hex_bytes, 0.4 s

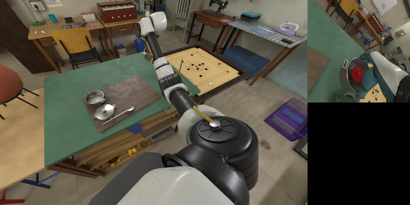R -7 375 719, 15 99 8, -46 -1 89, 96, tips -8 -15 117, 23 102 123, 4 104 123, -14 100 119, -30 121 88. Base. Camera 586, 2 79 61, 100 -3 0

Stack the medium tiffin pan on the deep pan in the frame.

61F85F7068927F9B6F13A800800800800800800800800800800800800800800800800800800
